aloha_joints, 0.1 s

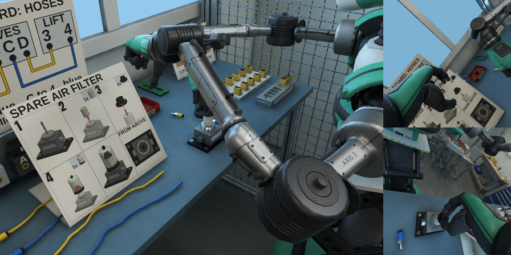R joints 95 13 -80 69 119 -90 -77, 471 54 116, 1 -1 -100, -70 71 -2, 18, tips 16 30 124, 24 61 125, 6 64 126, -10 40 61, -21 39 56. L joints 93 73 -60 110 91 -53 -3, 559 233 291, 41 -13 -90, -70 59 -40, 50, tips 15 -14 125, 23 -79 126, 6 -79 125, -10 -40 66, -21 -39 59. Torso joints 229. Base. Camera 159 839 627, 35 -75 -56, -91 -42 -1
[1.620, 1.273, -1.047, 1.913, 1.585, -0.924, -0.053, 0.52, 0.015, -0.014, 0.125, 0.023, -0.079, 0.126, 0.006, -0.079, 0.125, -0.010, -0.040, 0.066, -0.021, -0.039, 0.059, 1.651, 0.224, -1.393, 1.197, 2.069, -1.571, -1.346, 0.18, 0.016, 0.030, 0.124, 0.024, 0.061, 0.125, 0.006, 0.064, 0.126, -0.010, 0.040, 0.061, -0.021, 0.039, 0.056, 0.229, 0.000, 0.000, 0.000]

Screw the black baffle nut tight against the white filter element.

[1.620, 1.273, -1.047, 1.913, 1.585, -0.924, -0.054, 0.52, 0.015, -0.014, 0.125, 0.023, -0.079, 0.126, 0.006, -0.079, 0.125, -0.010, -0.040, 0.065, -0.022, -0.040, 0.059, 1.645, 0.416, -1.411, 1.496, 1.946, -1.243, -0.824, 0.02, 0.018, 0.059, 0.112, 0.021, 0.047, 0.119, 0.005, 0.048, 0.118, -0.010, 0.040, 0.058, -0.020, 0.039, 0.054, 0.230, 0.000, 0.000, 0.000]
